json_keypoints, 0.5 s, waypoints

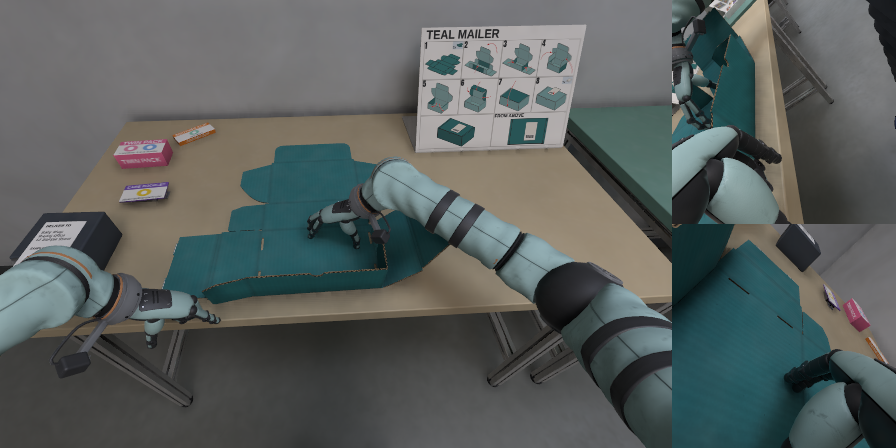R 542 3 13, 2 2 -100, 30 95 3, 81, tips 12 -8 103, 18 90 104, 3 90 105. L 340 244 30, -4 8 -100, -44 89 9, 60, tips 13 10 103, 13 -88 104, 5 -37 62. Base. Head 0 42. Camera 131 0 527, 66 0 -75, 0 -100 0
{"right": {"points": [539.8, 0.6, 133.2, 526.5, -44.6, 11.9, 556.9, 51.3, 14.5], "thumb": [12.3, -8.3, 102.8], "index": [17.8, 89.5, 104.1], "middle": [3.2, 90.4, 105.4]}, "left": {"points": [344.3, 234.2, 149.3, 322.0, 279.2, 33.2, 357.2, 208.0, 26.2], "thumb": [12.8, 10.2, 103.3], "index": [12.8, -87.7, 104.3], "middle": [5.3, -36.7, 62.4]}, "base": [0.0, 0.0, 0.000], "head": [-0.001, 0.734]}

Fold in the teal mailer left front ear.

{"right": {"points": [542.1, 3.2, 122.3, 528.3, -40.5, 2.4, 555.7, 46.2, 2.1], "thumb": [11.7, -4.8, 103.5], "middle": [3.9, 86.9, 106.6]}, "left": {"points": [409.2, 237.5, 141.2, 388.5, 283.9, 25.3, 420.5, 210.7, 18.1], "thumb": [12.7, 10.3, 103.2], "index": [12.7, -89.1, 104.1], "middle": [5.6, -36.8, 63.0]}}
